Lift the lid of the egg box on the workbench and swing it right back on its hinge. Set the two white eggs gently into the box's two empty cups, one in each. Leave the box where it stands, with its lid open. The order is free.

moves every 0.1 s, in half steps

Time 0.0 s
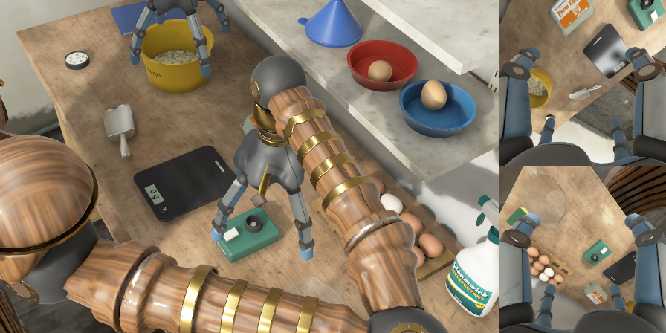C547 R515713426500600500449500586195t500390679i609500679m500609679r391500679e546659328 L468701533500600500551500414195t500610679i610500679m500390679r390500679e373626575

R499498498 L499498498
Lt500491504i495500502m500505502r505500502
Lt500455512i483498507m500517507r517499507
Lt500418508i445496512m499555512r555498512
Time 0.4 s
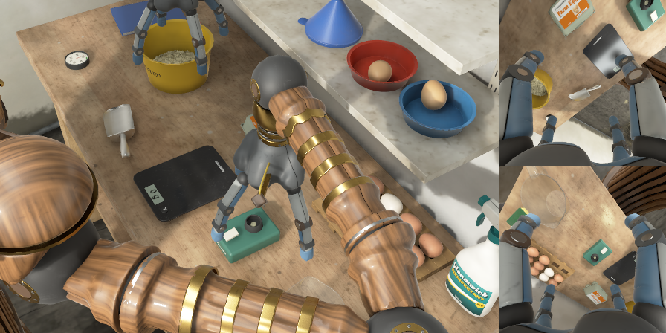C547 R515713426500600500449500586195t500390679i609500679m500609679r391500679e546659328 L468701533500600500551500414158t500579689i599499684m500401684r401499684e373626575

Lt500394486i434496509m499566509r566497509
Lt500413472i440497502m499560502r560497502
Li468498498m500532498r532498498
Lt500483489i492499499m500508499r508499499
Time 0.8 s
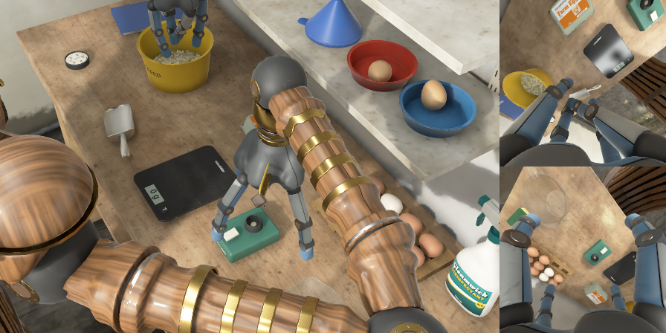C547 R515713426500600500449500586195t500390679i609500679m500609679r391500679e546659328 L468701533500600500551500414000t500478665i534495690m499466690r466496690e373626575

Lt500495496i500500499m500500499r500500499
Lt500504503i495502490m500505490r504502490
Lt500512509i491504469m501508470r508503470
Lt500520513i500504451m501500451r500503451
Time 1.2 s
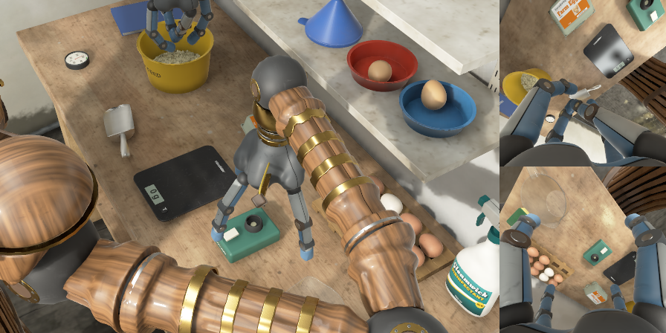C547 R515713426500600500449500586195t500390679i609500679m500609679r391500679e546659328 L468701533500600500551500414000t500478665i522498667m499468674r477499668e373626575

Li508503459m501497456r493502459
Lt500515509i511501476m501504468r489501475
Lt500507504i505501491m500495493r495500491
Li504500496m500496496r497500496
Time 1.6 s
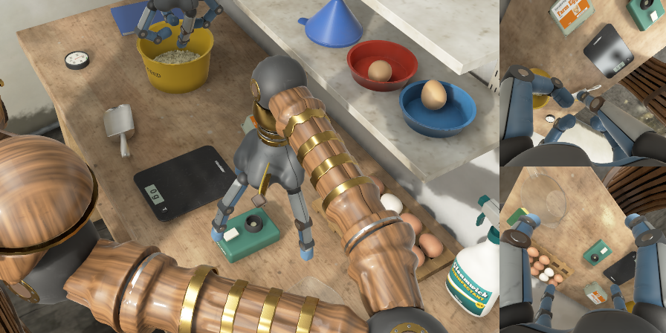C547 R515713426500600500449500586195t500390679i609500679m500609679r391500679e546659328 L468701533500600500551500414011t500498678i532500633m500468636r467500633e373626575

hold
R500502500t500506500i494500500m500494500r506500500 L499502498502502499500t500501500m500499497
R503504503502502499500t500512500i489500500m500489500r511500500 L501506496504506499500r499500500
R509506506505504497500t500511500i489500500m500489500r511500500 L504512493507512497500
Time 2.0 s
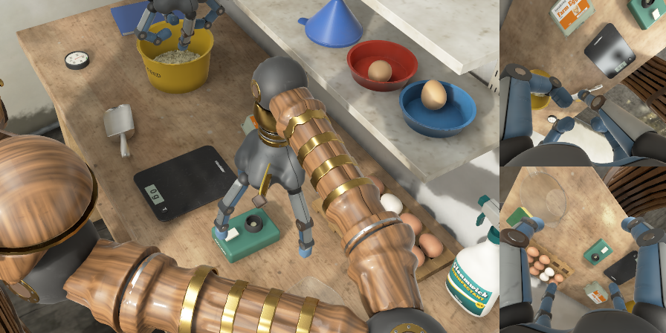C547 R516714427500600501450499587181t500400679i600500679m500600679r400500679e546659328 L469702533500600502548501412014t500500679i535500632m500466632r466500632e373626575

R514510509505506495500t500508500i489500500m500489500r511500500 L508518492509520496500
R520516513505510495500t500505500i489500500m500489500r511500500 L511524490514526495500
R525520516508512494500t500505500i489500500m500489500r511500500 L515530489515530495500
R530524519510512492500t500506500i489500500m500489500r511500500 L515532487516532493500
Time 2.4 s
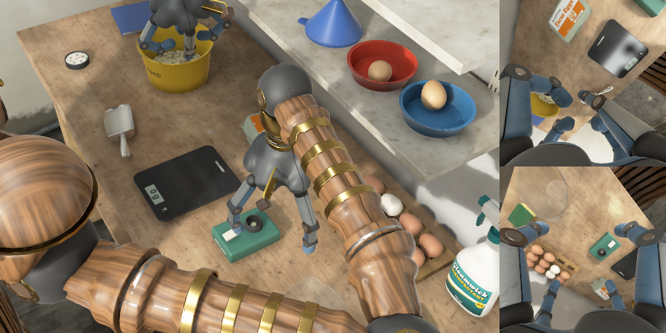C547 R521718431505600505456497590159t500408679i587500679m500587679r413500679e546662328 L472708531505599511530509405014t500500679i535500632m500466632r466500632e378627576

R533526524512514491500t500507500i489500500m500489500r511500500 L515532487516534493500
R535528527512516491500t500508500i489500500m500489500r511500500 L513532487518534494500e529502501
R539528528512518491500t500509500i489500500m500489500r511500500 L513532487518532492500
R539530528514518491500t500509500i489500500m500489500r511500500e498524500 L513532487518532492500
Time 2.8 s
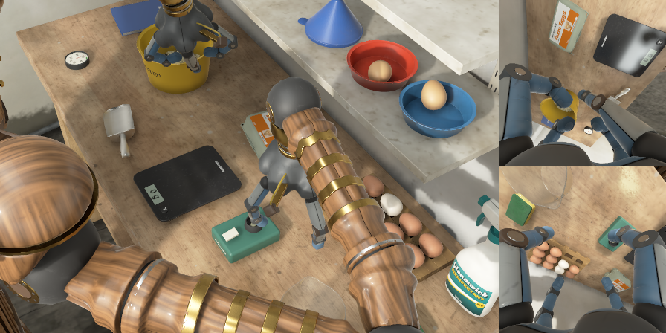C547 R530725437512598513468491594135t500419679i573500679m500573679r427500679e546668328 L476716529514597522506521402014t500500679i535500632m500466632r466500632e384628576

R539530528515516489500t500509500i488500500m500488500r512500500 L513532489516534493500
R539530528513516489500t500509500i488500500m500488500r512500500 L513532489516534493500
R538530529513518489500t500509500i488500500m500488500r512500500 L513532489516532491500
R536530529513518489500t500511500i487500500m500487500r513500500 L513534489518532492500e526512502
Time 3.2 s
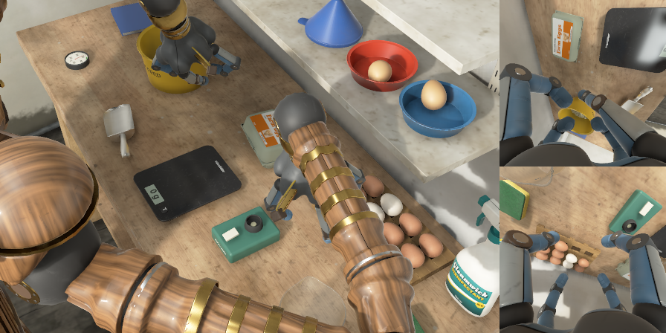C547 R539732444521596520479485597108t500431679i559500679m500559679r441500679e545673328 L480723527525592529483534407014t500500679i535500632m500466632r466500632e388632576

R536530529513516489500t500512500i487500500m500487500r513500500 L513534489518534494500e527510500
R539530528515516489500t500512500i487500500m500487500r513500500 L515532489516534493500e523512499
R539530528515518489500t500513500i487500500m500487500r513500500 L513532489516532493500e520520503
R539530528513518489500t500513499i487500499m500487499r513500499 L513532489516532493500e518524504
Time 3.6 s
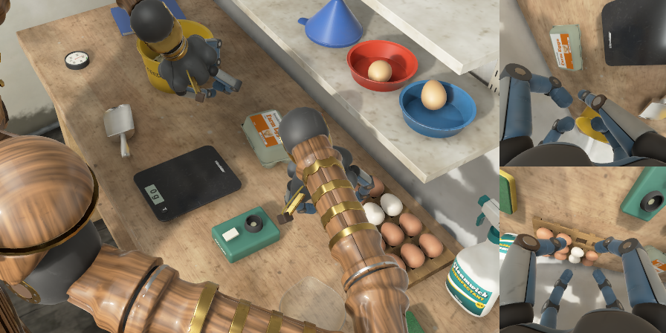C547 R548738450531592526490476597075t500447679i542500679m500542679r458500679e545680330 L484731525537587533462546420014t500500679i535500632m500466632r466500632e393634577

R538532529513518489500t500513499i494500499m500494499r507500499 L513534489516534493500e516524504
R538530529513516489500t500513500i495500500m500495500r505500500 L512534491518534494500e515524506
R536530529513516489500t500505500i499500500m500499500r501500500 L512534491518532492500e515524506
R538530529514518491500t500504498i488500496m500488496r512500496 L512534491516532491500e509524504
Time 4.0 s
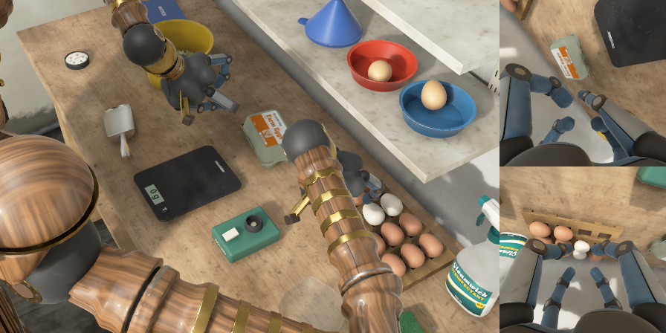C547 R558745457540587529500468595057t500460679i536500679m500536679r464500679e545688333 L488738523549581533447558438014t500500679i535500632m500466632r466500632e397639577

R537530527514518491500t500503500i499500500m500499500r501500500 L514534491516534493500
R535528527512516491500t500504499i495500498m500495498r505500498 L514532491516534493500
R529524523511512490500t500511496i487500494m500487494r513500494 L512532491516532493500
R524520520508510492500t500501500i504500501m500504501r496500501 L511530490516530493500e507520504
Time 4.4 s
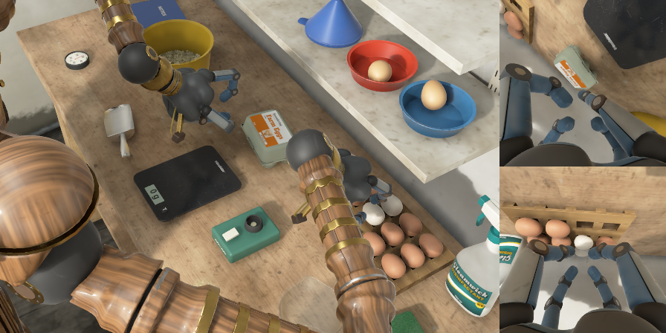C547 R565751463549582531508460591037t500468676i525500674m500525674r475500674e544696337 L492746521560574529437567461014t500500679i535500632m500466632r466500632e398644578

R519516515508510494500t500500501i500500501m500500501r499500501 L510528492514528495500
R514510509506508493500t500496503i510500504m500510504r490500504 L508520494509520496500
R509506506 L503512497507514497500
R505502505502502499500 L500506498504508499500
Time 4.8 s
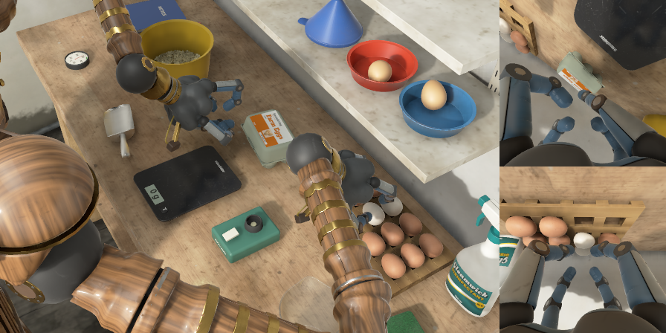C547 R569754465553579531511457590050t500465679i534500678m500534678r466500678e543700340 L494750520566571525434570475014t500500679i535500632m500466632r466500632e399647579

hold
hold
L499498498
R499500498
hold
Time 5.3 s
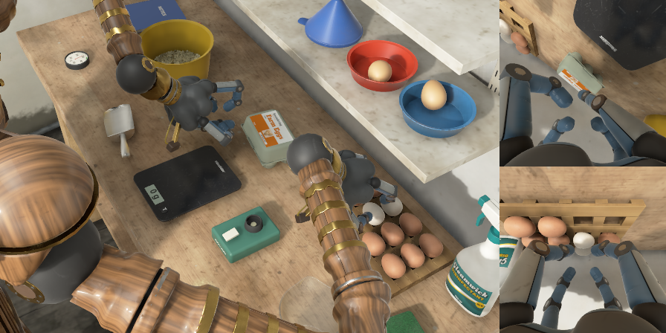C547 R569754466553579531512457589051t500464679i535500678m500535678r465500678e543701340 L494750520566571525434571475014t500500679i535500632m500466632r466500632e399648579

R497498497 L499498498
hold
L497498497
hold
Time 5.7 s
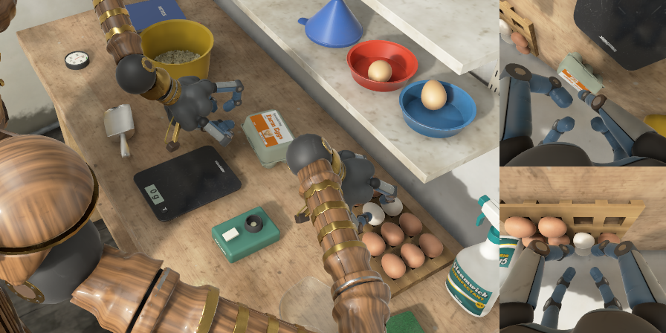C547 R569754465553579531512457589051t500464679i535500678m500535678r465500678e543701340 L493750520566571525434571475014t500500679i535500632m500466632r466500632e399648579

L499498498
L500500498
L500512500500500502500
L502528500497500505500e513508499
L505550503496500509500e523516497
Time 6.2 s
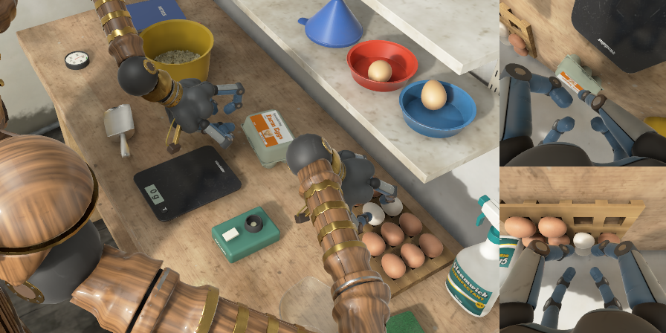C547 R569754465553579531512457589051t500464679i535500678m500535678r465500678e543701340 L494753520565572524432569474014t500500679i535500632m500466632r466500632e400649579

L509566504495500513500e530526497
Re501494502 L511570505495500513500e530530493
R499498498 L515564506495500513500e532526495
L519550508498500510500e530520495
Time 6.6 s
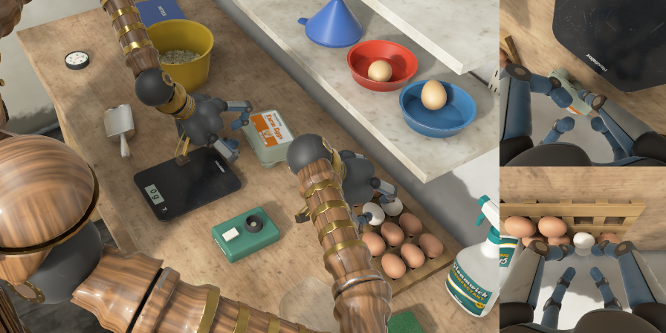C547 R569754465553579531512457589051t500464679i535500678m500535678r465500678e543700340 L497768522557579522426561472014t500500679i535500632m500466632r466500632e406655578

L521536509499500506500e528514492
L521522507
L521510507
L519500505
